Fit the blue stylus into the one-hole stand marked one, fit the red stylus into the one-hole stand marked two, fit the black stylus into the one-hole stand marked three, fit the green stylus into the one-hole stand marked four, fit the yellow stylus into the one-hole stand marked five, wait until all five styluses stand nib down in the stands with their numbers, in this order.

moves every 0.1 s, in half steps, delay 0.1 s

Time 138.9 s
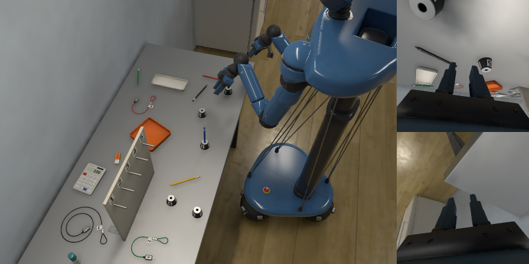C553 R570851651464589528419485443030e645842592 L515850581449586493500492400030e577838522

L520504623504528483500
L522502620504528483500
L523504608505526485500
L519510588505522487500
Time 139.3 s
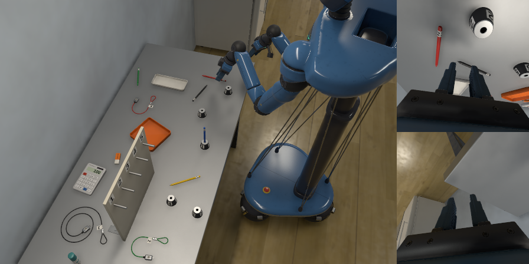C553 R570851651464589528419485443030e645842592 L519851607460591505479495402030e572832538

L514518556504516489500
L508524527503510493500
L502518508
hold
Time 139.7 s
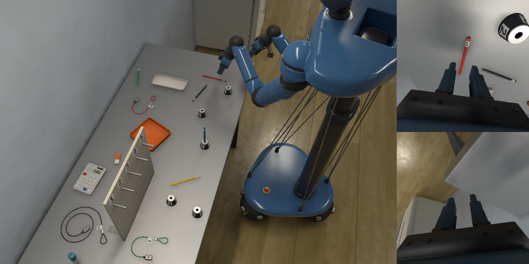C553 R570851651464589528419485443030e645842592 L522855620468594511467499406030e570828545

hold
hold
L482512504
L465526508
